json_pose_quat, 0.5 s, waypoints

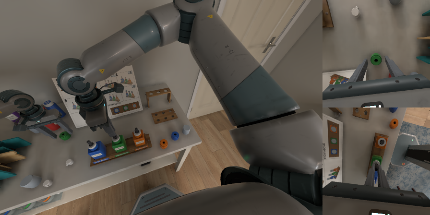R 436 96 980, 0 0 -100, -100 -8 0, 11. L 608 398 837, 0 0 -100, -7 100 0, 66. Base. Camera 154 -23 1383, 64 -22 -74, -32 -95 1
{"right": {"position": [0.436, 0.096, 0.980], "rotation": [0.001, -0.733, 0.680, 0.002], "gripper": 0.011}, "left": {"position": [0.608, 0.398, 0.837], "rotation": [0.002, -0.037, 0.999, 0.001], "gripper": 0.066}, "base": [0.000, 0.000, 0.000]}

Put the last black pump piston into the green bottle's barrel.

{"right": {"position": [0.435, 0.096, 0.952], "rotation": [-0.002, -0.733, 0.680, 0.000], "gripper": 0.008}, "left": {"position": [0.608, 0.398, 0.818], "rotation": [-0.002, -0.034, 0.999, 0.003]}, "base": [0.000, 0.001, 0.000]}
